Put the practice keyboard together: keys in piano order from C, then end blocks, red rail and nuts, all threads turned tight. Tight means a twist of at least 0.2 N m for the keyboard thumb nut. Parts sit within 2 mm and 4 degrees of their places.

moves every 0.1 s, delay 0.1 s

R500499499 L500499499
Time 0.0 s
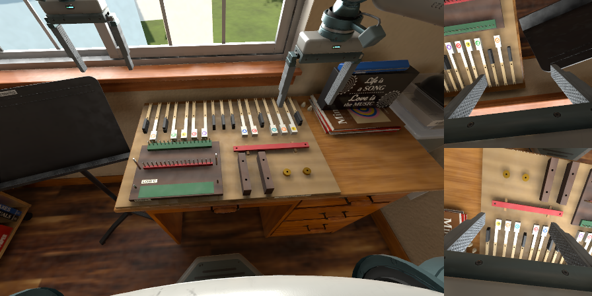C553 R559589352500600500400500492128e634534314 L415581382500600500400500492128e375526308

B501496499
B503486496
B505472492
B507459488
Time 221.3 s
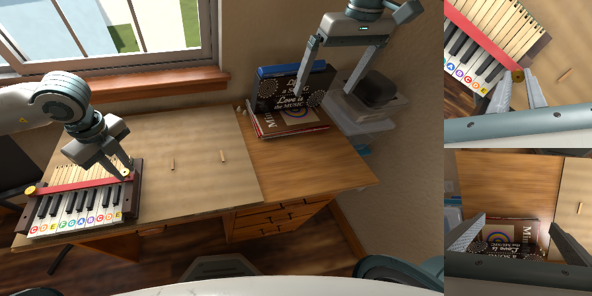C553 R569581354500600500400500492128e639533309 L431624316499600500547501588025e352566288

L501499499
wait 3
L500500499
L500502500
L500503500
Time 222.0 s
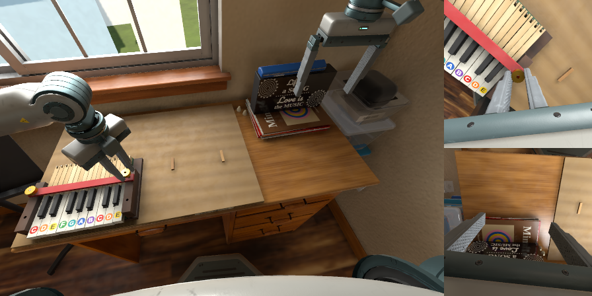C553 R569581354500600500400500492128e639533309 L432624316499600500547501588025e353566289

L500504500
L499504500
L500504500
L500504499
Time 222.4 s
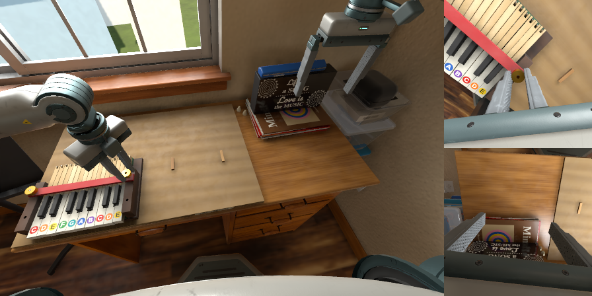C553 R569581354500600500400500492128e639533309 L432626316499600499547501588025e353567289

L500504499
L500503499
L500502499
hold
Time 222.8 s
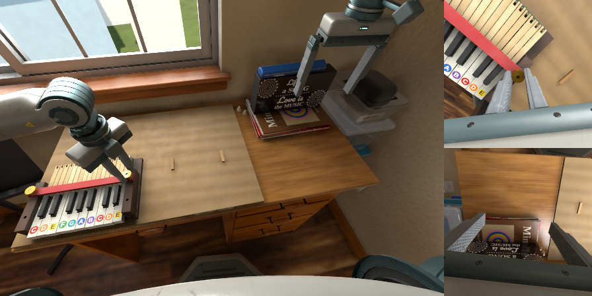C553 R569581354500600500400500492128e639533309 L431627316499600499547501588025e353568288

hold
L500500499500523500500
L500501499500546500500e499496500
L500501499500565500500
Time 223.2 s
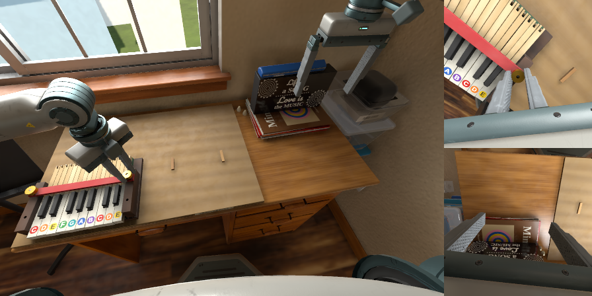C553 R569581354500600500400500492128e639533309 L431627317499600500557501582025e353568288

L500501499500572500500
L500501499500575500500
L500501499500576500500
L500501499500576500500e500497500
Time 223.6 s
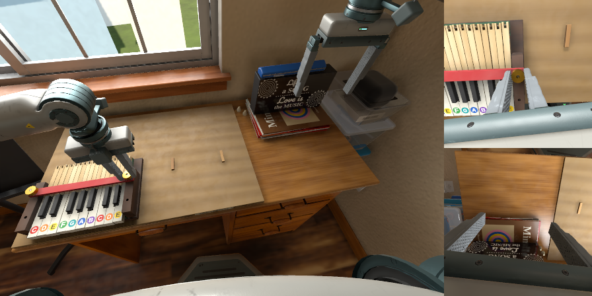C553 R569582354500600500400500492128e639533309 L431628317499600500598501518025e352567288

L500501499500576500500
L500501499500576500500
L500501499500576500500
L500501499500575501500
